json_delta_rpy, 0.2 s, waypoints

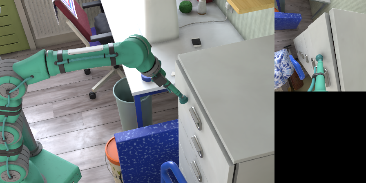R 556 437 72, 39 37 -84, 62 57 54, 40. Camera 973 -420 1008, -43 59 -68, 85 52 -8

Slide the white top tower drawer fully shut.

{"arm": {"position": {"x": 7.4, "y": 7.3, "z": 3.3}, "rotation": {"roll": 0.1, "pitch": -0.3, "yaw": 0.1}}}
